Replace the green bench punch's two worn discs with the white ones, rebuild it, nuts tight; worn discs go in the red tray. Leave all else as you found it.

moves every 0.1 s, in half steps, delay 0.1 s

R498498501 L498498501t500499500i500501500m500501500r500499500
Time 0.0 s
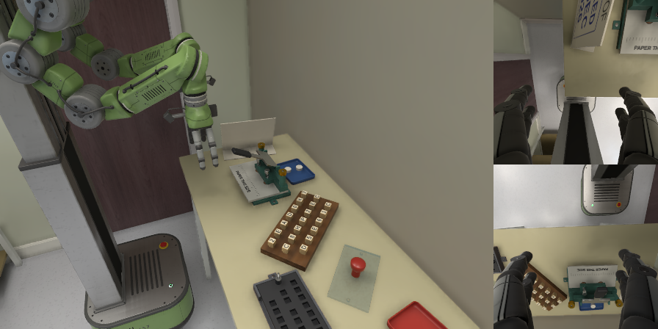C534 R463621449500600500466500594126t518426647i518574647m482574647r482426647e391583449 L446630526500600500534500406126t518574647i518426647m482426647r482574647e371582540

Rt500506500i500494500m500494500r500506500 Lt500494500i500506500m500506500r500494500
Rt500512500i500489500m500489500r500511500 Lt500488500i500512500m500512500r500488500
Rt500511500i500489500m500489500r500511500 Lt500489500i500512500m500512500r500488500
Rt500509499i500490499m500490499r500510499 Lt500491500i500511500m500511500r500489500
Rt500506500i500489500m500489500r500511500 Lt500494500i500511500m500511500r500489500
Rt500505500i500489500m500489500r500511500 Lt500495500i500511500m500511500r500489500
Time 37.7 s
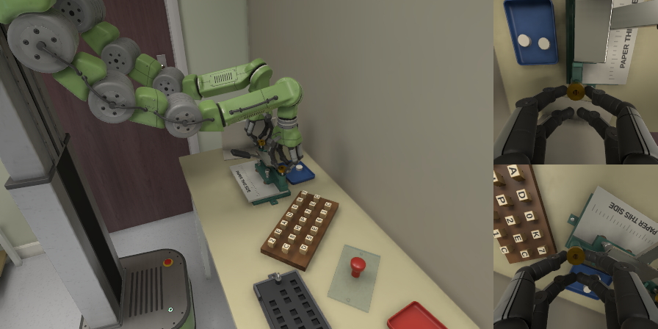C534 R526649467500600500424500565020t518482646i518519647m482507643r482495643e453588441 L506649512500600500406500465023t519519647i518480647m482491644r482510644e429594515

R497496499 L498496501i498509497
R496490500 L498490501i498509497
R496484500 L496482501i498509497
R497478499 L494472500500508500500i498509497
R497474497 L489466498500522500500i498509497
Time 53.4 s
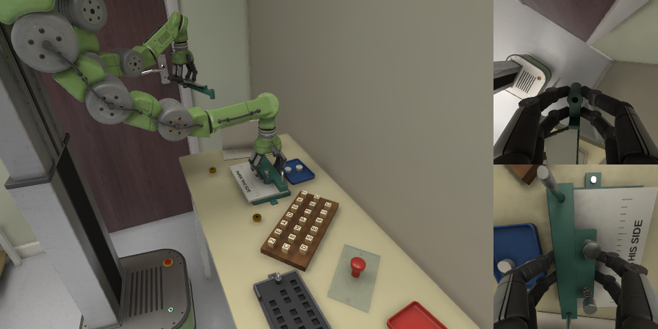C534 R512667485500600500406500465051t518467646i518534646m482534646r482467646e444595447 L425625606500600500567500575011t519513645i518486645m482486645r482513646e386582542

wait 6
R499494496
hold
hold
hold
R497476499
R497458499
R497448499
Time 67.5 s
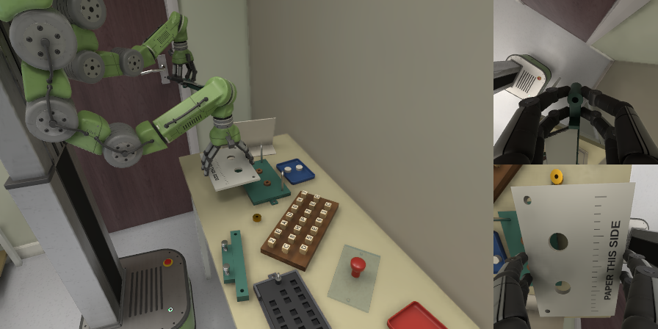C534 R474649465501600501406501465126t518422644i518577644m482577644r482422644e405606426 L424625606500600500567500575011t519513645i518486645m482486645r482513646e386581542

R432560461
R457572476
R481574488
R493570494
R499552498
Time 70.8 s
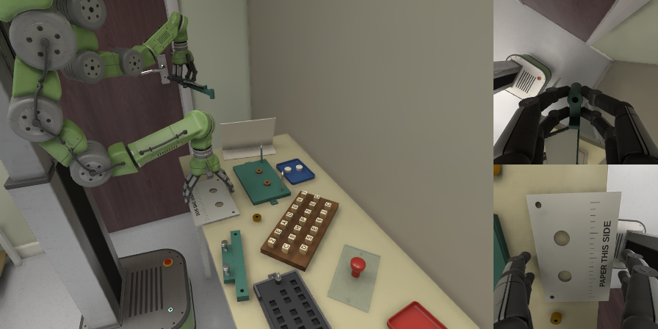C534 R461667458500600500406500466126t518426646i518575646m482575646r482425646e394611420 L425625606500600500567500575011t519513645i518486645m482486645r482513646e386581542

hold
Ri500499500m500499500
R499492498t500505500i500494500m500494500r500506500
R499482498t500511500i500488500m500489500r500511500
R497470499t500511500i500488500m500489500r500511500
R497458497t500509500i500489500m500489500r500510500
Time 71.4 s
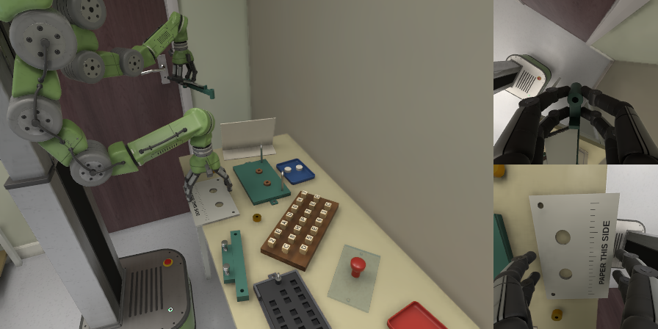C534 R461664458500600500406500466111t518436647i518563647m482564647r482436647e394610420 L425625606500600500567500575011t519513645i518486645m482486645r482513646e386581542

R503454501t500506500i500489500m500489500r500510500
R512456508500502500500t500505500i500489500m500489500r500510500
R523464521500504500500t500505500i500489500m500489500r500510500
R538472533500504500500t500507500i500489498m500489499r500510500
R547480540500504500500t500508500i500489493m500489494r500510496
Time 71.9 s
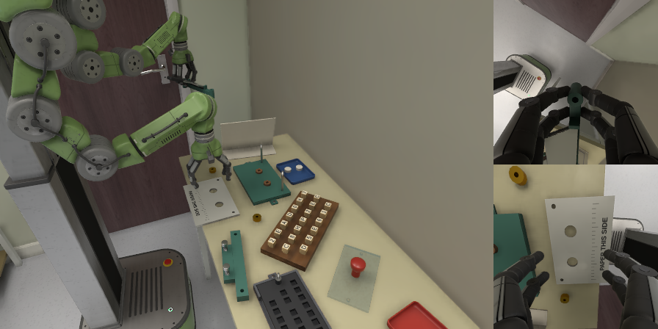C534 R466654463500600500405500468085t518446647i518547647m482548647r482451647e401607424 L424625606500600500567500575011t519513645i518486645m482486645r482513646e386581542

R551488545500504500500t500508500i500488488m500488489r500510492
R554494548500504500500t500508498i500488486m500488485r500512486
R554496548500506500500t500508494i500489490m500489489r500512487
R552496547t500509491i500491495m500490494r500511491
R552496547502504499500t500509488i500497498m500497498r500504496
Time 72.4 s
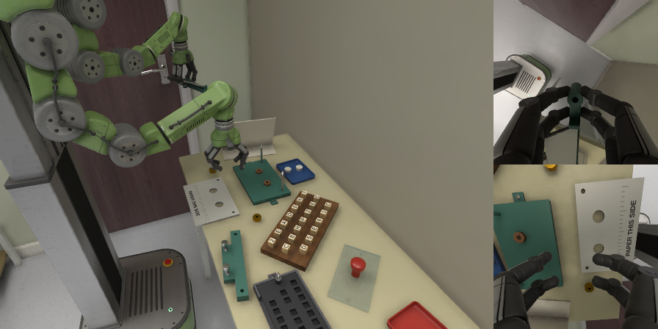C534 R479652474499600499404499471055t518459643i518529631m482530631r482469633e414605433 L425625606500600500567500575011t519513645i518486645m482486645r482513646e386581542

R552498547502504499500t500511489i500497500m500496500r500503499
R554498546501506497500t500510493m500498500r500503500
R554500546t500508497
R554502546501504497500t500498502i500494498m500495498r500505498
R549508546502504499500t500502500i500499500m500499500r500501500
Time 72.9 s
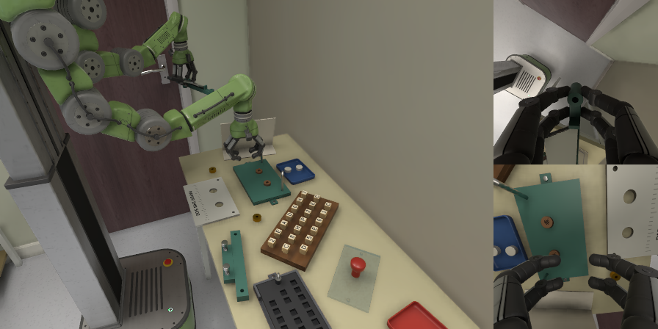C534 R495653489499600499403499475035t518473631i518525630m482525630r482475630e432599446 L425625606500600500567500575011t519513645i518486645m482486645r482513646e386581542

R543516540502504499500t500504498i500495498m500495498r500505498
R534526528501504497500t500503499i500502501m500502501r500499501
R521536516503504497500t500501500
R509544507
R500552500
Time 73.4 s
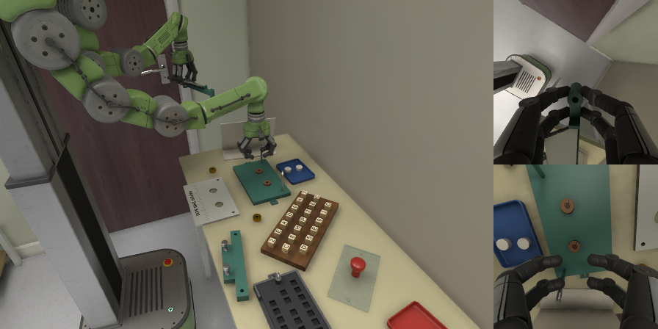C534 R503659497499600500402499479033t518475631i518524630m482524630r482476630e440594452 L425625606500600500567500575011t519513645i518486645m482486645r482513646e386581541

R499550496
R499544496
R499534496
R497522497
R497514497
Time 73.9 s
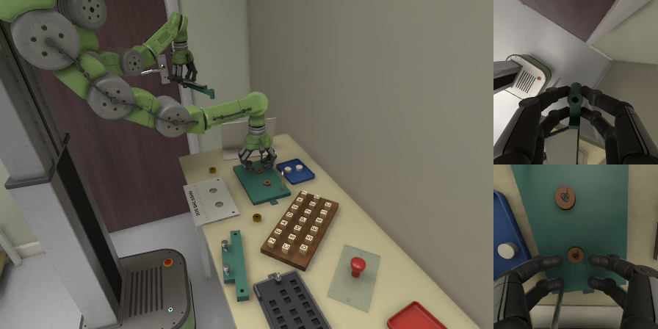C534 R503671497500600500402500479033t518475631i518525631m482525631r482475630e441595453 L425625606500600500567500575011t519513645i518486645m482486645r482513646e386581541

R497510497500500500500
R499506496 Lt499472485m500546463
R499500498
hold
hold
hold
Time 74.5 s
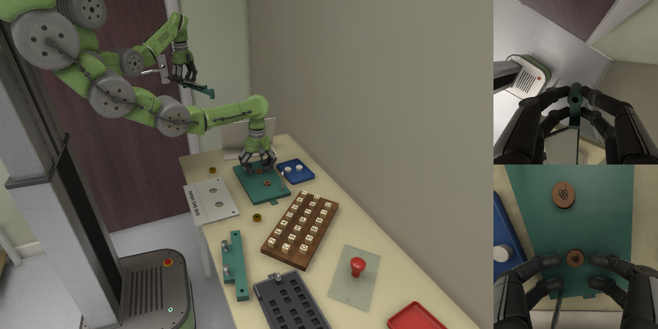C534 R503673497500600500402500479033t518475631i518525631m482525631r482475630e441595453 L425625606500600500567500575011t519513645i518486645m482486645r482513646e386581541

R499504496t500506500i500494500m500494500r500505500
R499510498t500512500i500489500m500489500r500511500
Ri500489500m500489500r500512500
R497504497t500500499i500498499m500498499r500502499
Rt500500497i500496496m500499497r500501497
Rt500502497i500493496m500497497r500502497
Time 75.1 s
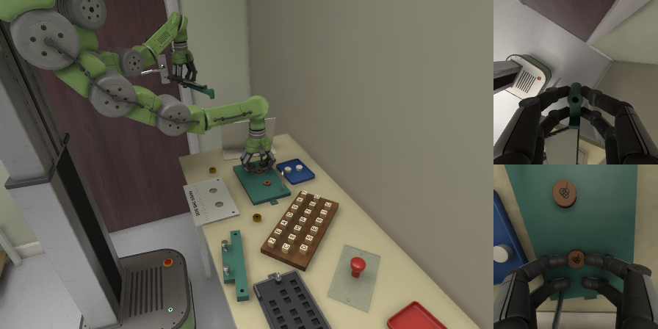C534 R504674497500600500402500479020t518482630i518518630m482516630r482484630e442594453 L424625606500600500567500575011t519513645i518486645m482486645r482513646e386581542

Ri500495498
Rt500505499i500493498m500495499r500505499
Rt500506499i500492498m500496499r500504499
Ri500491498
Rr500502500
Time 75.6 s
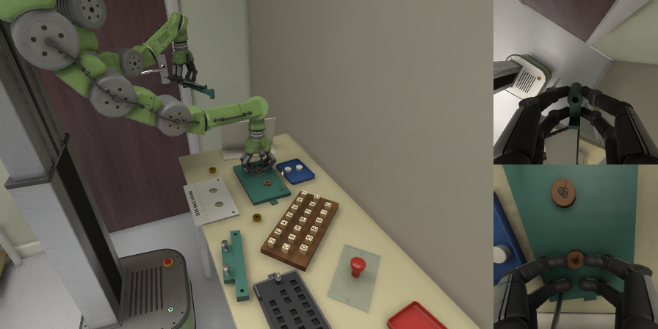C534 R504674497500600500402500479019t518482629i518518629m482511627r482488627e442594453 L424625606500600500567500575011t519513645i518486645m482486645r482513646e386581542

hold
hold
R497496497
R497490497
R499476496
R497462497
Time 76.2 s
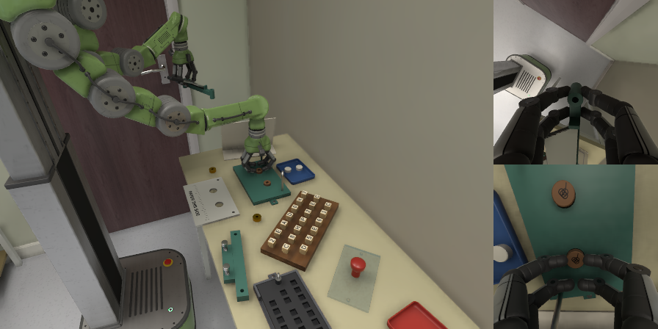C534 R503673497500600500402500479019t518483630i518517631m482510627r482490627e441595453 L425625606500600500567500575011t519513645i518486645m482486645r482513646e386581542

R497440497
R496424495
R500416489500504500500
R504422475501508502500
R508442441503512501500
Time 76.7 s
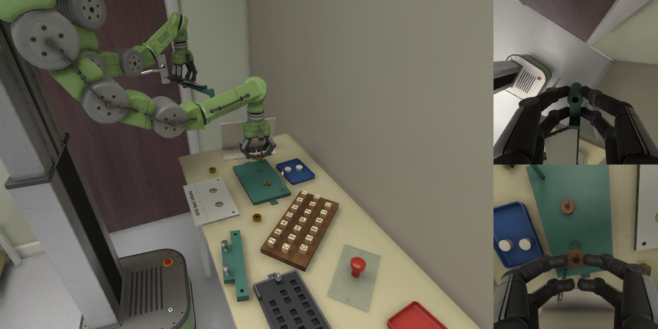C534 R504654495500600501402500481019t518483630i518517631m482510627r482490627e439594451 L424625606500600500567500575011t519513645i518486645m482486645r482513646e386581541

R511466410504514500500
R514486388505518502500
R515496379505520502500
R515502375503520501500
R514504377503518501500
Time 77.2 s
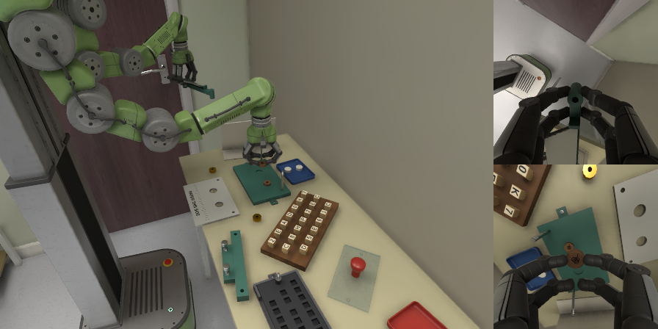C534 R507649470500600505400500496019t518483630i518517631m482510627r482490627e437598439 L425625606500600500567500575011t519513645i518486645m482486645r482513646e386581542

R515506379504518500500
R515504379504520500500i500491495
R515504379504520499500
R514504377504520499500
R514506377504520499500
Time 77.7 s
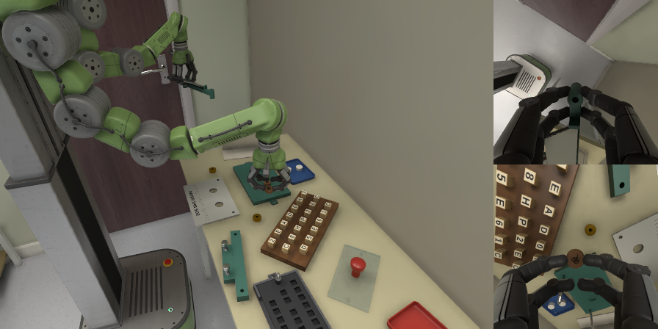C534 R512651438501600510401500513019t518483631i518517631m482510627r482490627e435601426 L425625606500600500567500575011t519513645i518486645m482486645r482513646e386581542

R514504377504520499500
R515504379504518499500
R515502379504518499500
R515504379504520499500
R515504379502520499500
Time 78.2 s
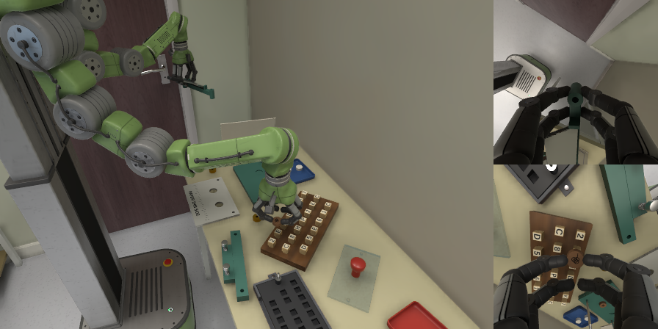C534 R516652406504599514405500531019t518483631i518517631m482510627r482490627e438599413 L425625606500600500567500575011t519513645i518486645m482486645r482513646e386581542

R515504381501520497500
R514502384503518497500
R510502396503516497500
R508500414501514497500
R506500436501512497500
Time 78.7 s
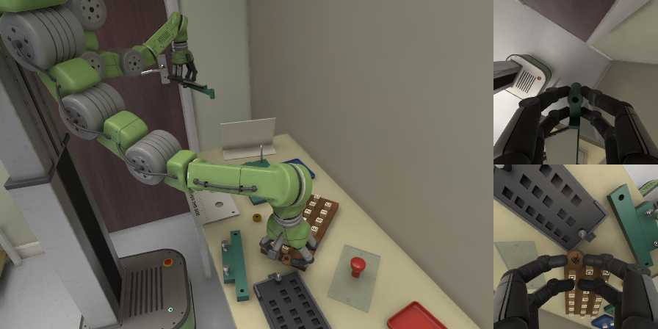C534 R521654375508598517412499547019t518483631i518517631m482510627r482490627e446592397 L425625605500600500567500575011t519513645i518486645m482486645r482513646e386581542

R505500457501508497500
R500500478499504498500
Li501543471r501454464
hold
hold
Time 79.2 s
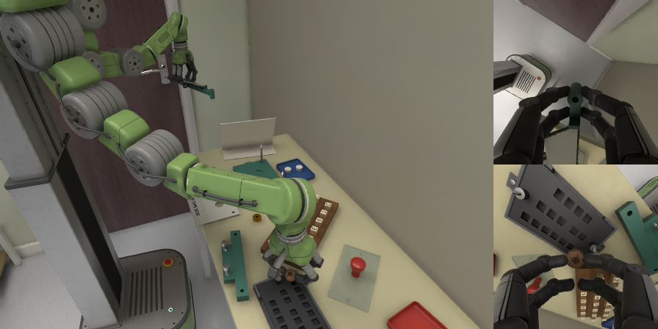C534 R522654369510598517414500551019t518483631i518517631m482510627r482490627e447590394 L425625605500600500567500575011t519513645i518486645m482486645r482513646e386581542

hold
R498498501
R497498503
hold
hold
hold
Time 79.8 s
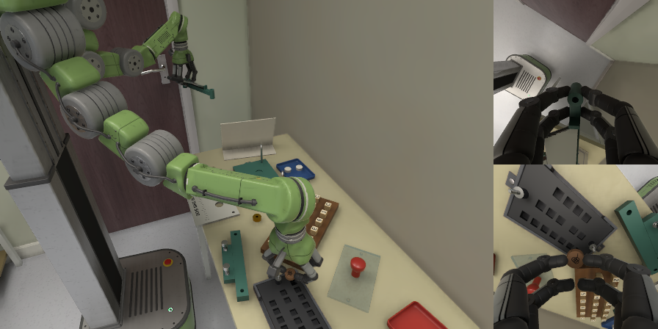C534 R522654369510598516414500551019t518483631i518517631m482510627r482490627e447591394 L425625605500600500567500575011t519513645i518486645m482486645r482513646e386581542

B502498500
B509493500
B518486500
B528479500
B536473500
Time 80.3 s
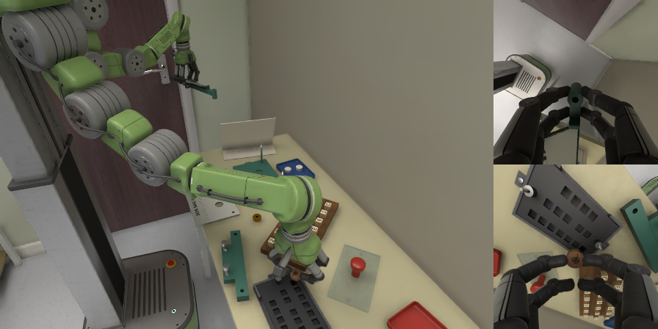C534 R528652366510598516414501550019t518483631i518517631m482510627r482490627e455590391 L431625603500600500567500575011t519513645i518486645m482486645r482513646e394581538

B543468500
B548464500
B551461501
R497498499 B552460501
B552461500
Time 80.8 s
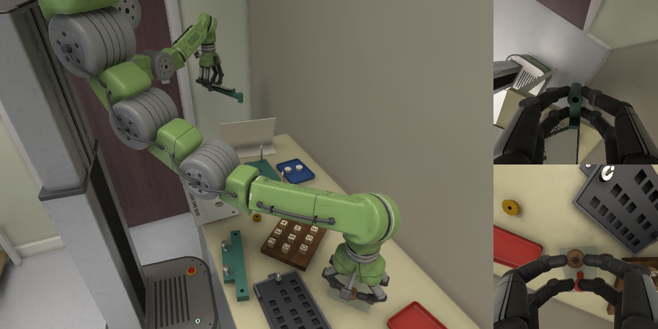C534 R556654355510598516414500550019t518483631i518517631m482510627r482490627e478591381 L459625591499600500567500575011t519513645i518486645m482486645r482513646e417581529

B550463500
B546466500
B539470500
B532475500
B524481500
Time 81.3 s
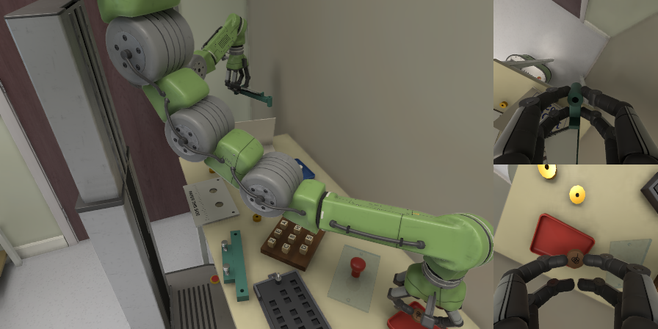C534 R587655342509598517414500550019t518483631i518517631m482510627r482490627e511591367 L489625578499600500567500575011t519513645i518486645m482486645r482513646e449581515

B515489500
hold
hold
hold
hold
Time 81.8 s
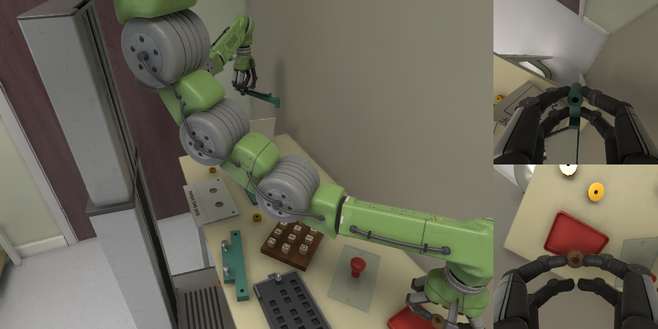C534 R590654341510598516414500550019t518483631i518517631m482510627r482490627e515591366 L492625577500600500566500575011t519513645i518486645m482486645r482513646e454581513

hold
hold
hold
hold
hold
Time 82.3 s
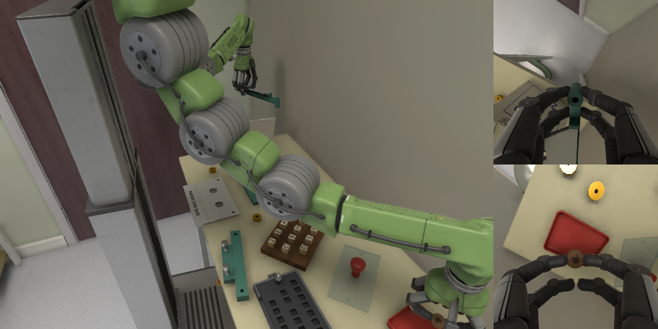C534 R591654341510598517414500550019t518483631i518517631m482510627r482490627e515591365 L493625577499600500567500575011t519513645i518486645m482486645r482513646e454581513

R496500501
R500520500
R504544499
R504560499
R502564499
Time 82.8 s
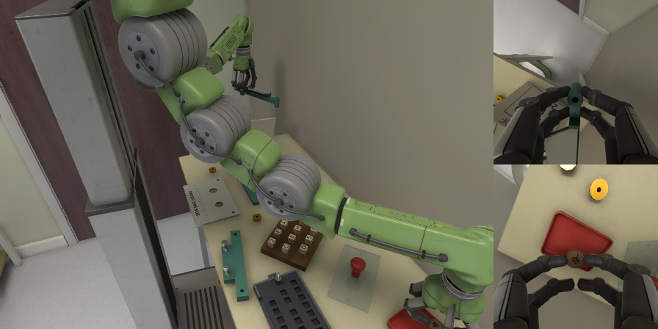C534 R591660341509598517414500550019t518482631i518517631m482510627r482490627e516590365 L492625577500600500566500575011t519513645i518486645m482486645r482513646e454581513

R500558500
R498548501
R496534500
R496520500
R498508501
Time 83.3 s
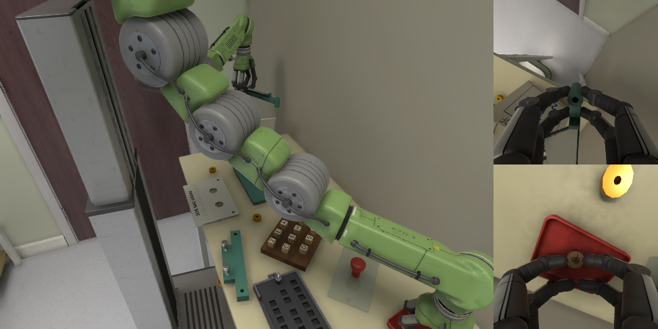C534 R591674341510598517414500550019t518482631i518517631m482510627r482490627e520589363 L493625577500600500566500575011t519513645i518486645m482486645r482513646e454581513

hold
hold
R497498499
Rt500504498i500493496
Rt500501499i500497499
Rt500499500i500501500m500501500r500499500
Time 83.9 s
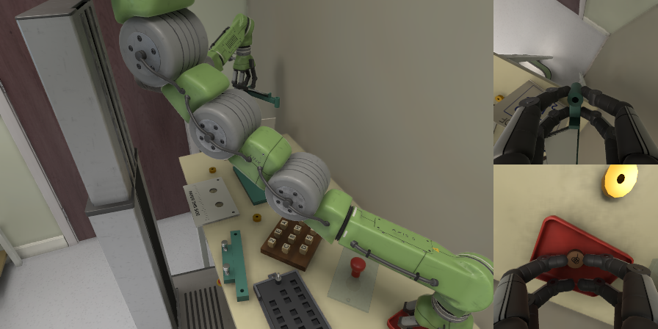C534 R591674340510598516414500550019t518482631i518517631m482510627r482490627e520589363 L493625577500600500566500575011t519513645i518486645m482486645r482513646e454581513

Rt500499500m500502500r500498500
Rt500498500i500502500m500503500r500497500
R498496501t500498500i500502500m500503500r500497500
R498492501t500495500i500506500m500508501r500492501 Li501542472m501546462
R498488501t500494500i500507500m500511502r500489502
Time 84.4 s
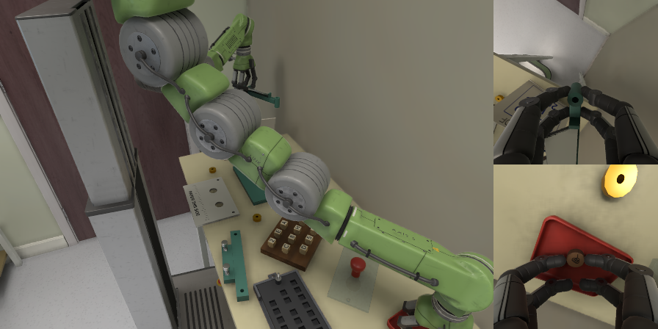C534 R592674341510598516414500550026t518479631i518521631m482514627r482486627e520589363 L493625577500600500566500575011t519513645i518486645m482486645r482513646e454581513

R496484500t500496500i500504500m500510503r500490503
R496478500m500507502r500493502
R498476501
R498484501m500502501
hold
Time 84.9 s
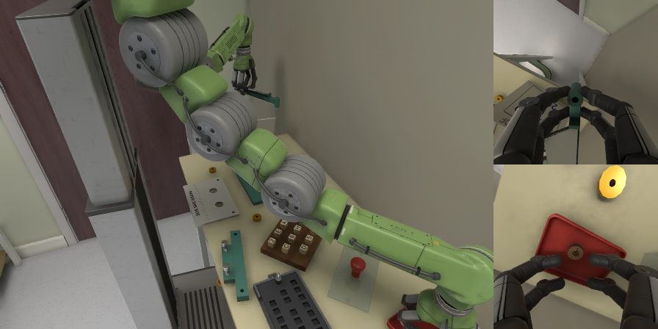C534 R591669341510598516414500550034t518474631i518525631m482524630r482476630e518590364 L493625577500600500566500575011t519513645i518486645m482486645r482513646e454581513

hold
hold
R498474501
R497450503
R492434518500502500500
R486438542
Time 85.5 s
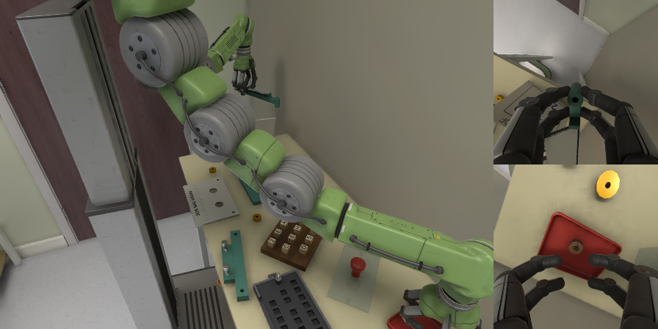C534 R591663341510598516414500551034t518475631i518525631m482525631r482476630e515592366 L493625577500600500566500575011t519513645i518486645m482486645r482513646e454581513

R479454574502504499500
R471476600504506499500
R466492615504506500500
R466500620503504501500
R466504620502504499500
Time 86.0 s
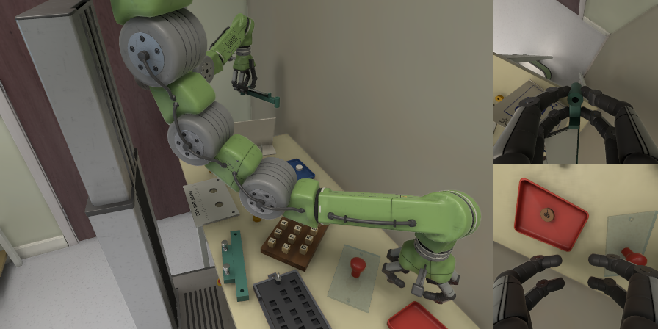C534 R585655364512598517416501554034t518475631i518525631m482525631r482476630e503602380 L493625577500600500566500575011t519513645i518486645m482486645r482513646e454581513

R465504618504506499500
R464502616504506500500
R465502618504504500500
R465504618504504499500
R467502617504506499500
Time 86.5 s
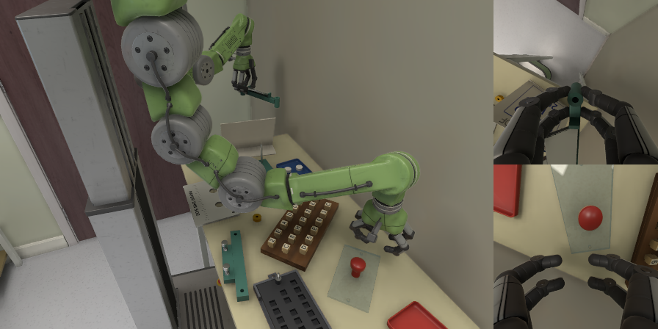C534 R576656396513598518419500558034t518475631i518525631m482525631r482476630e490608391 L493625577500600500566500575011t519513645i518486645m482486645r482513646e454581513

R466502615504506499500
R466502615504504499500
R466504615504504499500
R466502615504504499500
R466502615504504499500
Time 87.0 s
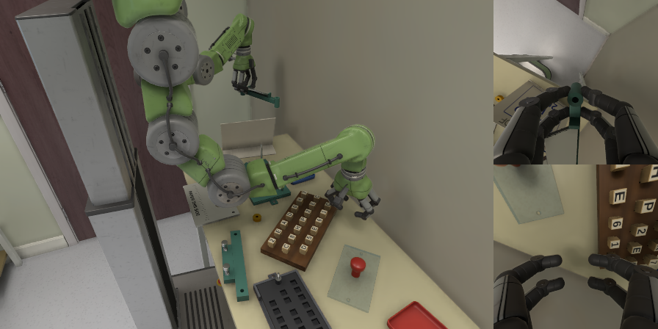C534 R567657428515597518422501562034t518475631i518525631m482525631r482476630e483610398 L493625577500600500566500575011t519513645i518486645m482486645r482513646e454581513

R467502617504506499500
R467502617504506499500
R468500614504504499500
R466500615504504499500
R468500614504506499500
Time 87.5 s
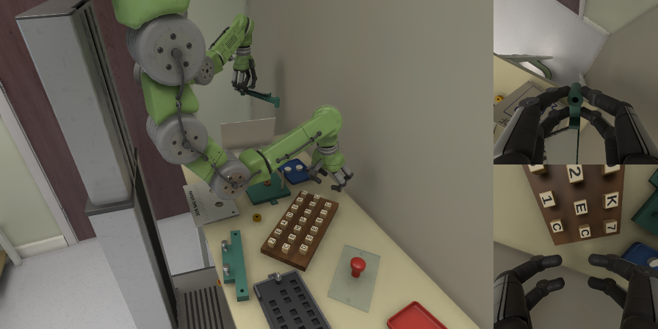C534 R558657459518597519425501566034t518475631i518525631m482525631r482476630e484610406 L493625577500600500566500575011t519513645i518486645m482486645r482513646e454581513

R468502614504506499500
R468502614504504499500
R468502614504504499500
R470506607504504499500
R475512588504504499500
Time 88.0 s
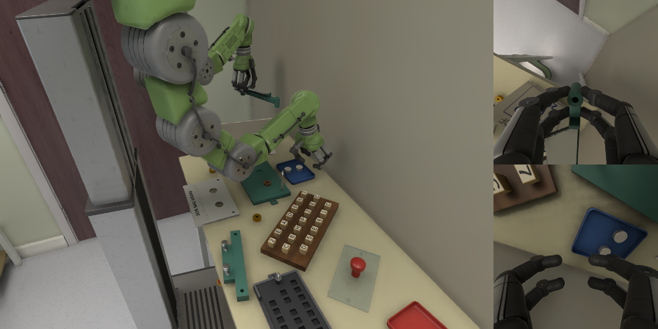C534 R549658490520596519428501570034t518475631i518525631m482525631r482476630e487606421 L493625577500600500566500575011t519513645i518486645m482486645r482513646e454581513

R481518565
R489520534
R496516512502500499500
hold
hold
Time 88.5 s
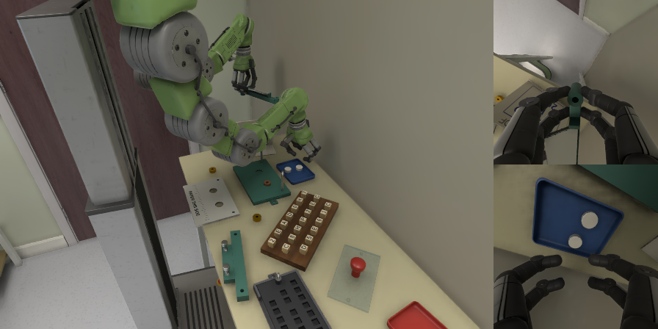C534 R546663503521596520430500571034t518475631i518525631m482525631r482476630e488604427 L493625577500600500566500575011t519513645i518486645m482486645r482513646e454581513

hold
hold
hold
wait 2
R500498496
hold
